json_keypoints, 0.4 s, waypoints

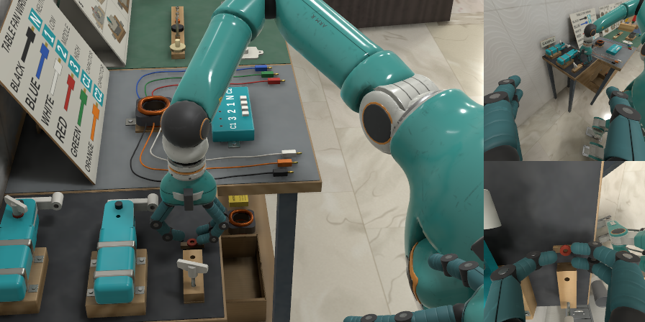R 358 -383 17, 0 1 -100, -92 39 0, 18, tips 0 -19 130, 12 17 131, -12 17 131. L 330 107 328, 32 -83 -46, -94 -34 -5, 126, tips 0 75 145, 12 -74 147, -12 -74 147. Base. Camera 726 516 907, -37 -71 -60, -89 46 0
{"right": {"points": [358.3, -384.8, 137.1, 376.0, -390.9, 17.0, 340.8, -376.0, 17.1], "thumb": [0.0, -18.5, 129.7], "index": [11.5, 16.7, 130.7], "middle": [-11.5, 17.0, 130.8]}, "left": {"points": [291.3, 206.0, 382.8, 261.6, 81.9, 324.0, 398.8, 131.4, 331.7], "thumb": [0.0, 75.1, 145.4], "index": [11.5, -74.0, 146.6], "middle": [-11.5, -74.0, 146.6]}, "base": [0.0, 0.0, 0.000]}

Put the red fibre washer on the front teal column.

{"right": {"points": [358.3, -384.6, 129.1, 376.1, -391.0, 9.0, 340.7, -376.0, 9.1], "thumb": [0.0, -18.3, 129.5], "index": [11.5, 16.5, 130.6], "middle": [-11.5, 17.1, 130.7]}, "left": {"points": [291.2, 206.2, 382.7, 261.5, 82.1, 324.0, 398.8, 131.6, 331.7]}}
